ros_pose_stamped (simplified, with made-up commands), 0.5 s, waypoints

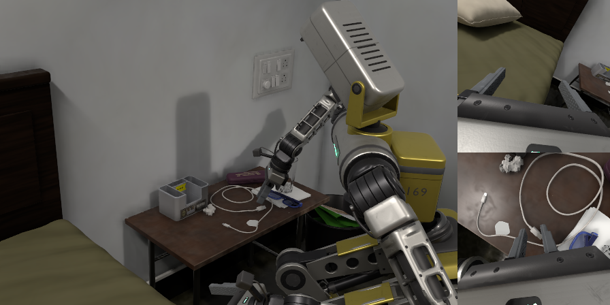R 289 -390 50, 41 3 -91, 6 -100 0, 29. L 379 377 204, 88 -36 -32, -36 -93 6, 110. Camera 269 1211 894, 8 -92 -39, -99 -10 4
right_pose: {position: {x: 0.2886, y: -0.3896, z: 0.0497}, orientation: {x: -0.977, y: -0.031, z: -0.210, w: 0.009}}
right_gripper: {position: 0.0286}
left_pose: {position: {x: 0.3790, y: 0.3771, z: 0.2041}, orientation: {x: 0.802, y: -0.129, z: 0.568, w: 0.132}}
left_gripper: {position: 0.1100}

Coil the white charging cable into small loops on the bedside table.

right_pose: {position: {x: 0.2892, y: -0.3905, z: 0.0546}, orientation: {x: -0.886, y: 0.460, z: -0.049, w: 0.031}}
right_gripper: {position: 0.0316}
left_pose: {position: {x: 0.3790, y: 0.3770, z: 0.2041}, orientation: {x: 0.802, y: -0.129, z: 0.568, w: 0.132}}
